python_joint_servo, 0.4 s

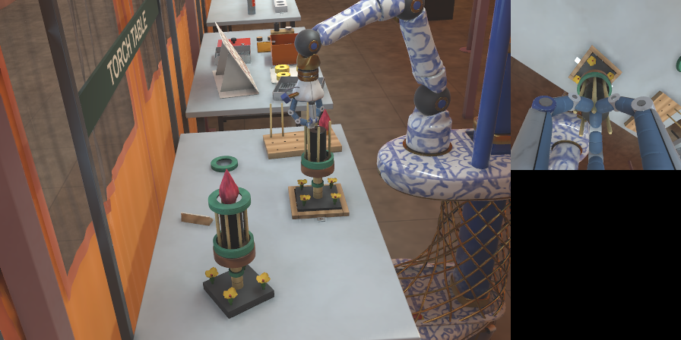R joints -18 14 3 93 -2 72 102, 473 151 290, 1 -1 -100, 17 -99 1, 3, tips 0 -13 132, 7 4 131, -7 3 131. Torso joints 529. Base. Camera 618 1648 985, 1 -87 -49, -100 2 -6
arm.servo_j([-0.310, 0.253, 0.058, 1.631, -0.029, 1.254, 1.776])
arm.gripper.move(0.003)
arm.move_thumb(0.000, -0.013, 0.132)
arm.move_index(0.007, 0.004, 0.131)
arm.move_middle(-0.007, 0.003, 0.131)
torso.move(0.529)
base.move(0.000, 0.000, 0.000)

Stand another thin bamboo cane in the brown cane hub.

arm.servo_j([-0.315, 0.253, 0.059, 1.678, -0.030, 1.207, 1.785])
arm.gripper.move(0.001)
arm.move_thumb(0.000, -0.005, 0.127)
arm.move_index(-0.003, -0.003, 0.122)
arm.move_middle(0.004, -0.002, 0.123)
